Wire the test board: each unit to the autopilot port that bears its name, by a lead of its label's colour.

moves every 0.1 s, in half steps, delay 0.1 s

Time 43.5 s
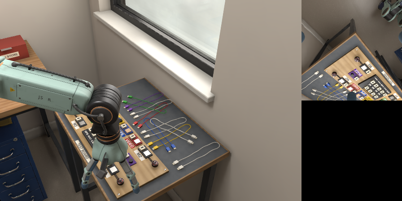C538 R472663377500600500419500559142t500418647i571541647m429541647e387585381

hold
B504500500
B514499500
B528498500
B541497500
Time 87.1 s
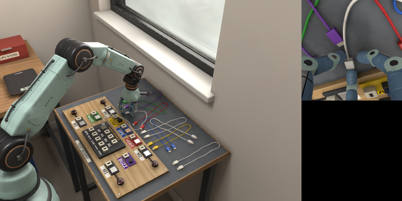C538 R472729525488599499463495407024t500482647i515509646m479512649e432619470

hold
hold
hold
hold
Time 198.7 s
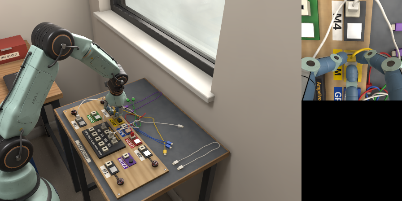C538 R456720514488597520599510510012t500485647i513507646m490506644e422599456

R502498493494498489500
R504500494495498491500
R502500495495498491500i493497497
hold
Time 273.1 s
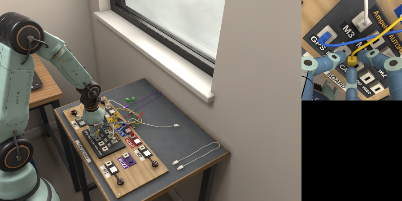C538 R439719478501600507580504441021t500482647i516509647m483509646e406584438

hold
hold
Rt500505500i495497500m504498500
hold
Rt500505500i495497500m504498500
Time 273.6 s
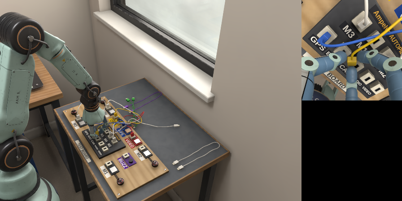C538 R439719478501600507580504441016t500484647i514508648m485508647e406584438

Rt500502499i497498498m501499499
Rt500505497i492496496m506497497
Rt500509495i488493493m510494494
Rt500511495i487491492m512493494
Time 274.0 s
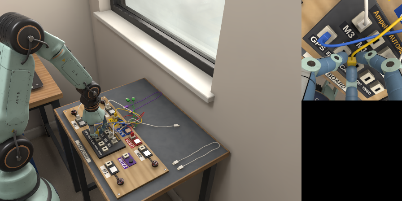C538 R439719478501600507580503441014t500485647i513508647m487507646e406584438

Rm509495495
Rm508496496
hold
R500498500i488490492
R500492500
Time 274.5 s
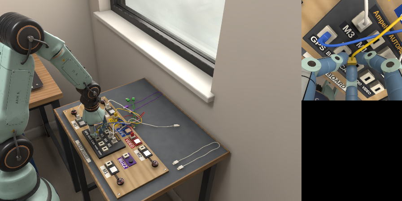C538 R439719478501600507580503441011t500486646i512508647m489506645e406584438

R500482500
R500474500
R500476500i489489493
R500482500
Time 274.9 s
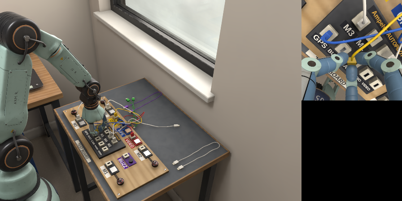C538 R439716478501600507580503441011t500486646i512508646m489506645e404583436

R500488500
hold
hold
hold
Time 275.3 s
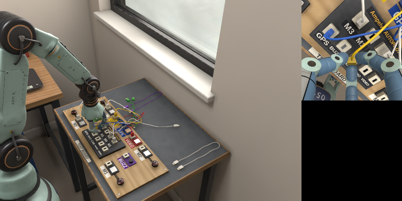C538 R439713478501600507580504441011t500486646i512508647m489506645e402582434

R500502500498492501500i490489493m507497497
R499502498498486501500
R499504498497480499500
R499506496497472499500t500509495m505497497
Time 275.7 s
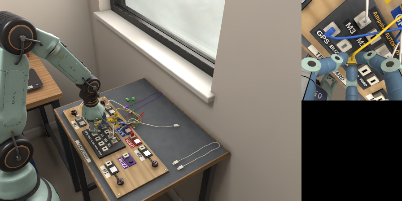C538 R439713478500600506584503446011t500486646i512507647m489506645e403582434

R500508496500470500500
R500508494505470502500
R500508494510470503500
R500508496511470502500i490489493m505498498
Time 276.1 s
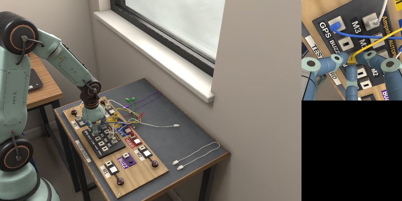C538 R439715477498600509595505470011t500486646i512507647m489506645e404583435

R499508498510472503500
R499508498510470505500m504498498
R501508497513470506500
R501506497513472506500
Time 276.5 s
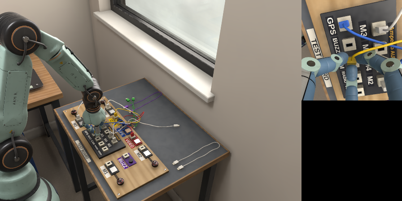C538 R438717477493599515599509490011t500486646i512507647m489506645e405583435

R501506497510476505500
R500506500508482504500
R500508500503490503500
R500510500t500509496i488493493m508496495
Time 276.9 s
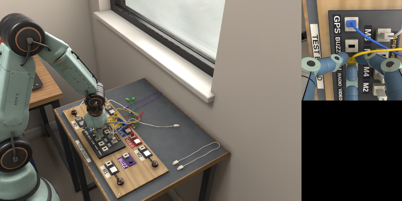C538 R438718476486597520599513506011t500486646i512507647m489506645e409584436

R500508500
hold
hold
R503502497t500508497i490494495m506497497
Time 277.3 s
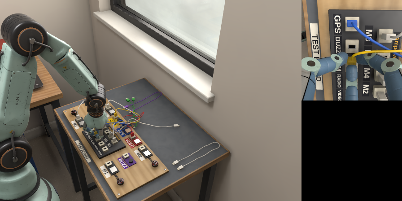C538 R438719476486597520599513507011t500486646i512507646m490506644e410585437

R504502492t500507497i491494495m505497498
R505502492i492495496m504498498
R505502492t500506497
R504502492499500496500i493494496
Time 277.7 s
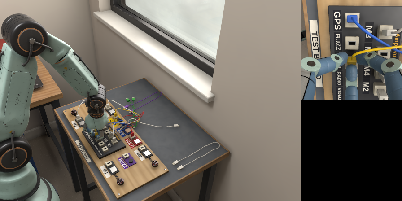C538 R439719475486597520599513507011t500486646i512508646m490506645e410585436

R504498492497498493500m503499499
R502496495496498491500t500505498i494494497
R502498495497498493500
R502498495497498493500i495495497m499500500
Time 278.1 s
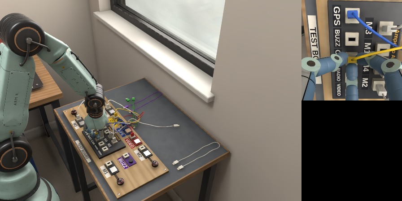C538 R440719474491598518599508508009t500485646i512508647m493504644e408584435

R502498493495498491500i494495497
R502498493495498491500i495495497
R502498495497498493500t500504499i496496498m498501501
hold
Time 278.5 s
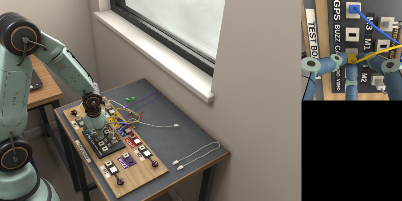C538 R441718472496599516600502509009t500486646i511509647m492504644e406583434

hold
hold
R500500500500494500500t500506497i493493496m503499499
R501502497499490498500t500507497i492493495m504498498
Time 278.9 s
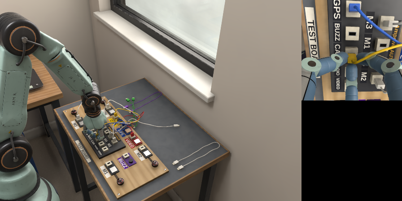C538 R441718472497599515599501510011t500486647i511509647m491505644e406583434

R502506499499488498500
R498508501501488497500
R496510501507490489500t500508497i491491495m503498499
R493510498512492481500t500509496i489490494m504498498
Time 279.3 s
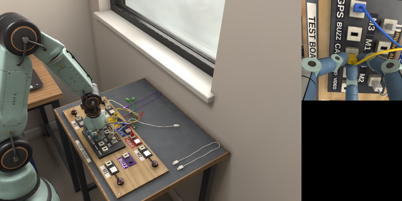C538 R441719472498599516598499519007t500486646i510510646m494504643e406583434

R495508498509494484500t500511495i488489492m505497497
R499508498502496495500t500512494i486488491m507496496
R505508502493496511500t500513493i485487490m508495495
R508508504485496523500t500514493i485486490m509495495
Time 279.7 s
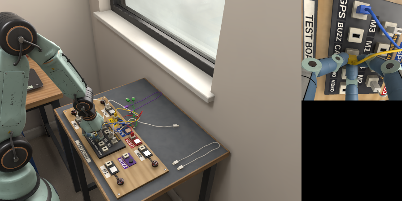C538 R440720472504598521597491523005t500487646i509510646m495503642e404582433

R508508504482496526500
R506508504482496526500
R503508501487498518500
R500508500496500506500
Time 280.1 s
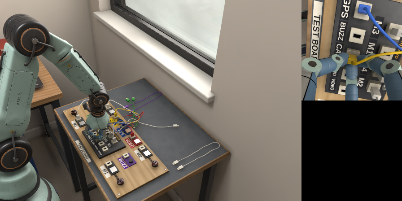C538 R441720473486599509596511526005t500487646i508510646m495502642e411585438

R497510499507500489500
R495510498513500478500
R495510498512500481500
R496510500507502489500
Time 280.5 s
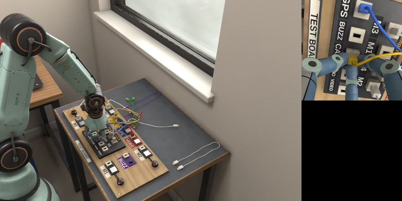C538 R441720472496599516596500526004t500488646i508511646m496502642e408584436

R498512501498500505500
R501512502489500517500
hold
R498512501498500501500
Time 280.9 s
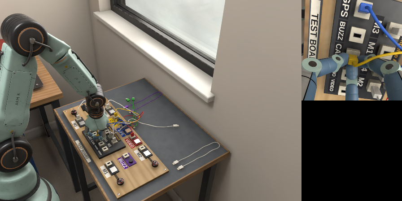C538 R441721472491599512596506526004t500488646i507511646m496502642e410585437

hold
R498510501499500498500
hold
hold
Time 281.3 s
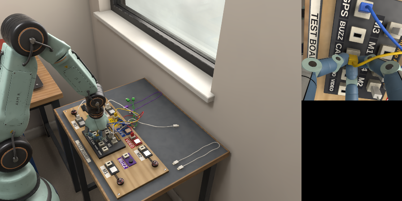C538 R441721472492599512596504526004t500488646i507511646m496502642e410585437

R498506501i485487490
R498504501t500509495i490490493m503498498
R498502501t500500499i501494498m495503502
R498500501t500494501i508498501m489506505
R500498500t500494501i509498501m488507505
R501492497t500494501i508500501
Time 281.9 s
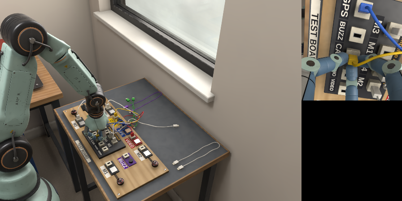C538 R441721472492599512596504526013t500484646i511511646m489506645e409585437

R504482492t500498500i507498501m496502501
R505472492m499500500
R507462491t500501500i503497500
R508454493
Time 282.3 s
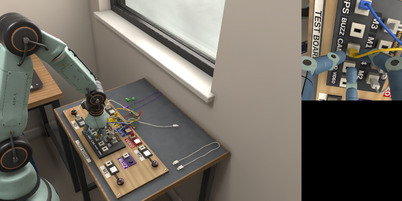C538 R442716471492599512596505526023t500481647i518509647m484509647e407583434

R517444500i499499500
R531438508500498500500i498501500
R560448522497486499500i497501500
R588464535494474496500
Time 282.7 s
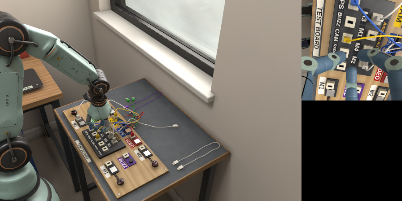C538 R447703472492599512596504528022t500481647i518509647m484509647e401580429

R605480540492470495500
R607492541493470492500
R605500540493468492500
R605502540495468491500
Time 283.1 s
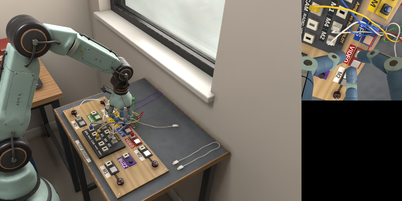C538 R470699480494600505587503549021t500482647i516509647m484509647e412586437

R607506541494468489500
R607508541496468489500
R605512540496470491500
R604518538498468490500
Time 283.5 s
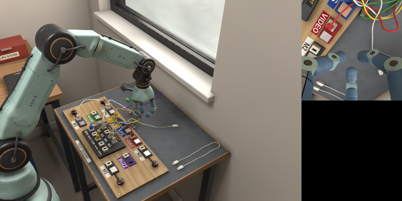C538 R496701490501600499571500571021t500482647i516509647m484509647e431600448

R602526539499468492500
R602534539500468494500
R595548537502468493500
R585562532502470493500
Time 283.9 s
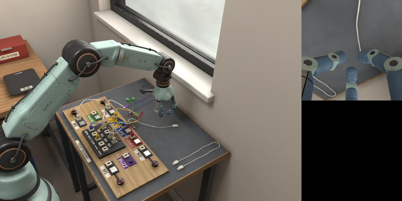C538 R516706498504600499554498584021t500482647i516509647m484509647e442613454

R562572524502478495500
R540574515502488495500
R520558507503494497500
R506536504
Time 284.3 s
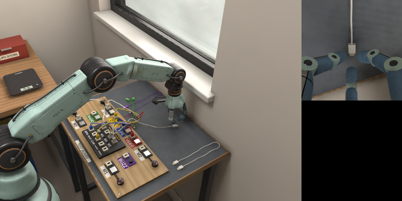C538 R528722502507600500541497591021t500482647i516509647m484509647e453631458

R501516502
hold
hold
R492508495
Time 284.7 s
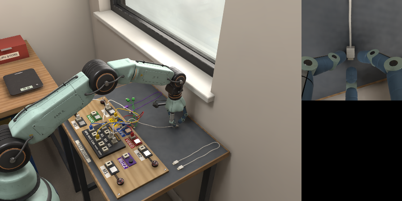C538 R529725502508600501541496591021t500482647i516509647m484509647e454634459

R484516491
R490516495
R497514499
R502510499
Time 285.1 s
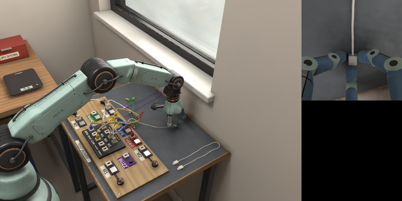C538 R527728501508600501541496591021t500482647i516509647m484509647e453632458

R504506500
R506504500
R504506500498500501500m500501500
R500506500
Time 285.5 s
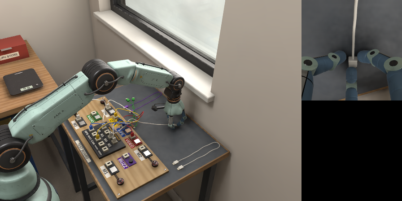C538 R528729501508600501541496591021t500482647i516509647m484509646e454633459

R496506500
Rm500501501
hold
hold
R503506501t500505500i495497500m499501501
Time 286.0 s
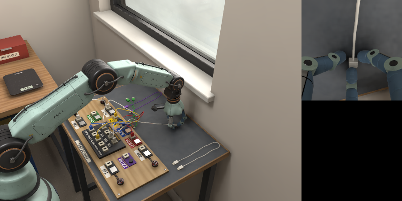C538 R527729501508600501541496591022t500482647i516509647m483510646e454634459

R504506500
Rt500505500i499500500
R502502499t500501499i497499498m502499499
R502494499t500505497i492496496m508495496
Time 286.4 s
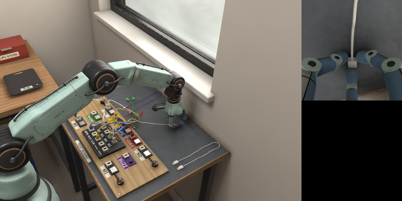C538 R528729501508600501541496591019t500485647i514508647m483510647e454634459

R502484499t500509495i486492493m512492493
R500474500t500511495i485491492m513492493
R500470500i487490492m509495495
R500476500
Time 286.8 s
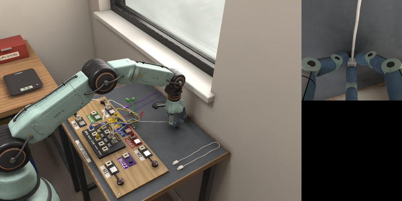C538 R528725501508600501541496591013t500486646i512508646m487507645e454633458

R500484500t500507497i492492495m505498498
hold
Ri492491495
hold
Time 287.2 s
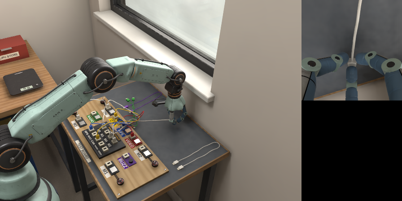C538 R528722501508600501541496591013t500486646i512508646m487508645e453631458

hold
R495490493500502500500
R487480482500508500500t500508496i491490495
R477472466501524504500t500509496i491490494m506497497
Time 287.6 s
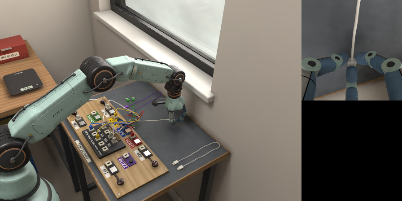C538 R527721500508600501542496591013t500486646i512508647m487508645e453630458

R468468454500538506500
R462468446501544508500i490489493
R457472442501548508500t500509495
R454476440500548506500t500511494i489488492m508496496
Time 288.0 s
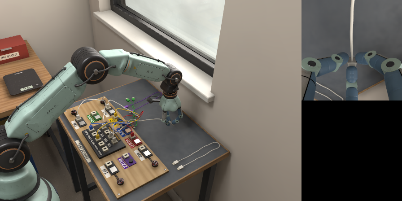C538 R520714489503600500566498575013t500486646i512508647m487507645e448619453

R454478440500550506500i488488492m508495496
R454482440505548513500
R453486438509548518500
R453490438511548519500
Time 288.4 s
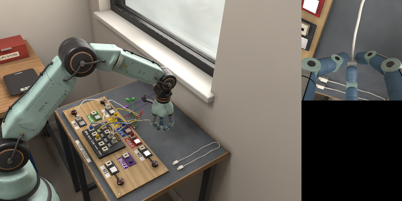C538 R509710476496600503589502545013t500486646i512508647m487507645e442607445

R452494441515548518500
R454498447515544516500i489487492
R459502453513536512500
R470504466509520507500
